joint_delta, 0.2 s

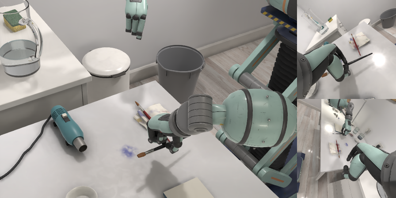R joints 56 51 -35 109 83 -84 -9, 525 -222 172, 0 1 -100, 58 81 0, 9, tips 18 30 107, 18 64 108, 7 44 74, -10 41 66. L joints 73 25 -68 61 98 -71 -54, 650 106 54, 1 1 -100, -14 99 1, 0, tips 18 -36 106, 19 -55 108, 7 -44 64, -10 -42 56. Torso joints 274. Camera 1090 647 786, -44 -63 -64, -84 54 5

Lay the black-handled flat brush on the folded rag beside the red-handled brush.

R500500500500500500500501t500500500i500500500m500500500r500500500 L500500501500500500500501t500497499i501505498m500499498r500500500
